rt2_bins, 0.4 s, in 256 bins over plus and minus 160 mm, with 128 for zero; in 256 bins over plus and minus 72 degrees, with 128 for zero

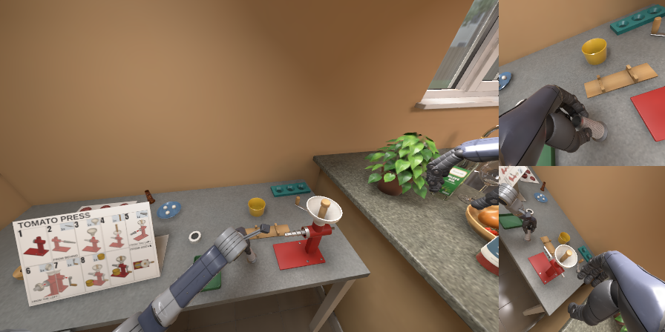R 403 -363 506, 0 0 -100, 76 65 0, 42, tips 15 18 124, 21 76 125, 4 75 126, -12 76 122, -28 78 109. L 488 53 109, 2 -30 -96, -92 -38 10, 16, tips 15 -33 124, 21 -64 125, 3 -65 126, -13 -60 122, -28 -61 110. Base. Camera 122 8 723, 84 9 -54, 11 -99 0

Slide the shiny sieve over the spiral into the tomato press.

0 128 128 128 128 128 128 143 128 128 128 128 128 128 128 128 128 128 128 128 128 128 128 132 122 136 99 127 136 251 128 128 128 128 128 128 128 128 128 128 128 128 128 128 128 128 128 128
